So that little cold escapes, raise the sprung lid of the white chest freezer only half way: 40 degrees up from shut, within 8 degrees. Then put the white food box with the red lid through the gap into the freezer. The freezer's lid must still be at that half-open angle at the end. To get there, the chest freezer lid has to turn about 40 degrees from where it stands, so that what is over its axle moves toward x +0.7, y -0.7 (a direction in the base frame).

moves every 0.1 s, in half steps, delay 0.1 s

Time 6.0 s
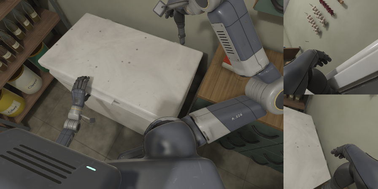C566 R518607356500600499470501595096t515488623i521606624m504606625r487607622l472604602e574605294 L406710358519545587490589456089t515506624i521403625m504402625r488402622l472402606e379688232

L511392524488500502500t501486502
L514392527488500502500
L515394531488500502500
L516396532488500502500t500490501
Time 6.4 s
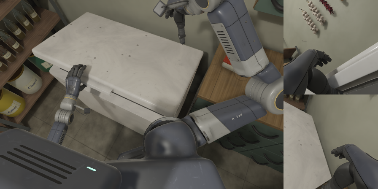C566 R518607356500600499469501595096t515488623i521606624m504606625r487607622l472604602e574605294 L409687364518555582488583446083t516501625i521403625m504402625r488402622l472402606e375686234

L518398536488500502500t499491501
L518400538490500502500t499492501
L521402541490500502500t499493501
L522406543488500502500t499494501
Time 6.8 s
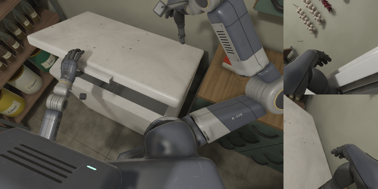C566 R518607356500600499469501595096t515488623i521606624m504606625r487607622l472604602e574605294 L413667373517563576487578439083t515500625i521403625m504402625r488402622l472402606e375683250

L522414543491500503500t499495501
L521426539492500503500
L518442532492500501500t500495501
L513452525494500500500t500495501e486456556
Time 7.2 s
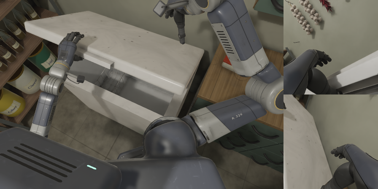C566 R518607356500600499469501595096t515488623i521606624m504606625r487607622l472604602e574605294 L417654380516568572485574434084t514502625i521403625m504402625r488402622l472402606e372676263

L513458523494500502500e488458549
L513460523494500502500t501495501e496458546
L510462522t501495501e500462540
L509468520496500501500
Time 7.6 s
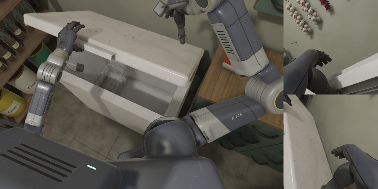C566 R518607356500600499469501595096t515488623i521606624m504606625r487607622l472604602e574605294 L419645386516571569485571431085t514503625i521403625m504402625r488402622l472402606e370668274

L506482511t501495501
Lt501495501
L499498498
Lt501496500
L499500496
